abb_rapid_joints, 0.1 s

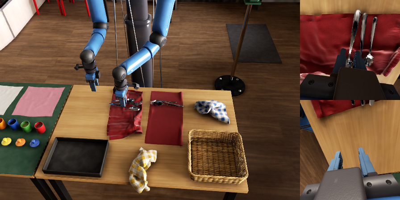R joints 0 -16 113 0 -97 -90, 339 -215 90, 1 0 -100, 100 0 1, 41. L joints -36 11 77 0 -87 -61, 420 -31 47, 0 -1 -100, -99 11 0, 21. Torso joints 786. Base. Camera 1457 268 1156, -69 -9 -72, -10 99 -3
T_ROB_R: MoveAbsJ [0.0,-15.6,112.7,0.1,-96.8,-90.0], vmax, fine, tool0;
T_ROB_R: g_MoveTo 40.7;
T_ROB_L: MoveAbsJ [-35.8,10.6,77.0,0.3,-87.4,-60.7], vmax, fine, tool0;
T_ROB_L: g_MoveTo 21.4;
Set_torso [786.0];
Set_base [0.0,0.0,0.0];

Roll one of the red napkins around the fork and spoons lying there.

T_ROB_L: MoveAbsJ [-35.8,10.8,75.1,0.3,-85.7,-60.7], vmax, fine, tool0;
Set_base [0.0,-0.1,0.0];
